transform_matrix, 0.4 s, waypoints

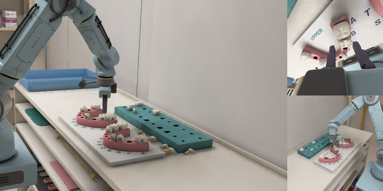R 484 52 89, 1 0 -100, -43 -90 0, 41. Base. Camera -87 -1200 471, 50 84 -23, 87 -50 6
matrix: 0.901 -0.433 0.008 0.484 -0.433 -0.901 -0.002 0.052 0.008 -0.001 -1.000 0.089; gripper: 0.041
base: 0.000 0.000 0.000

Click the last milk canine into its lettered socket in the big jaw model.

matrix: 0.528 -0.850 0.004 0.575 -0.849 -0.528 -0.006 0.101 0.007 0.000 -1.000 0.091
